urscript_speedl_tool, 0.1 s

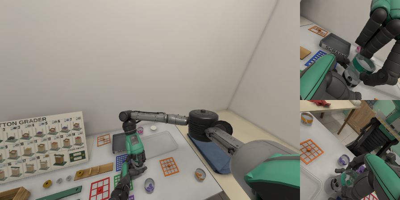R -47 501 305, 1 100 0, 45 0 -90, 40, tips 15 17 124, 24 71 125, 6 74 125, -10 43 56, -22 42 51. L -48 570 317, 68 40 61, 67 -1 -74, 72, tips 15 -3 125, 24 -90 126, 6 -90 125, -10 -40 66, -22 -39 59. Base. Camera 616, 1 48 87, 100 -2 0

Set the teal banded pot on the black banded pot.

speedl(in_tool([0.000, 0.000, 0.000, 0.00, 0.00, 0.00]), a=5) # right
rq_move(188) # right
set_thumb([0.000, 0.000, 0.000]) # right
set_index([0.000, 0.000, 0.000]) # right
set_middle([0.000, 0.000, 0.000]) # right
set_ring([0.000, 0.000, 0.000]) # right
set_little([0.000, 0.000, 0.000]) # right
speedl(in_tool([0.000, 0.000, 0.000, 0.00, 0.00, 0.00]), a=5) # left
rq_move(82) # left
set_thumb([0.000, 0.000, 0.000]) # left
set_index([0.000, 0.000, 0.000]) # left
set_middle([0.000, 0.012, 0.000]) # left
set_ring([0.000, 0.000, 0.000]) # left
set_little([0.000, 0.000, 0.000]) # left
set_base([0.000, 0.000, 0.00])
